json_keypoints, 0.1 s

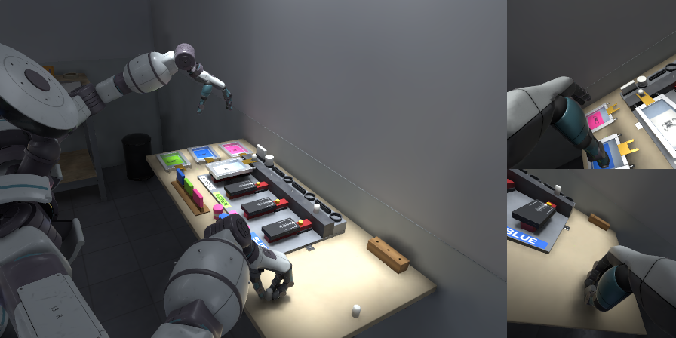R 601 -374 887, 1 0 -100, 96 -28 1, 12, tips 21 40 153, 34 72 155, 9 73 155. L 823 433 1123, 0 0 -100, -100 0 0, 119, tips 22 14 152, 30 -130 154, 6 -130 154. Base. Camera 189 -933 1616, 47 75 -46, 86 -51 4
{"right": {"points": [600.4, -373.7, 1007.4, 585.7, -369.3, 887.3, 616.7, -378.2, 887.5], "thumb": [21.2, 39.9, 153.3], "index": [33.6, 72.2, 154.8], "middle": [9.1, 73.0, 154.6]}, "left": {"points": [822.8, 433.2, 1243.5, 753.8, 433.3, 1123.2, 892.8, 433.1, 1123.8], "thumb": [21.5, 13.6, 151.9], "index": [29.9, -129.6, 153.6], "middle": [5.8, -130.2, 154.5]}, "base": [0.0, 0.0, 0.000]}

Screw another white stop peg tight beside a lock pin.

{"right": {"points": [600.9, -373.1, 1009.8, 592.0, -370.4, 889.8, 611.3, -376.0, 889.9], "thumb": [22.2, 49.8, 151.0], "index": [32.9, 67.9, 153.2], "middle": [9.1, 70.4, 153.1]}, "base": [-0.1, 0.0, 0.000]}
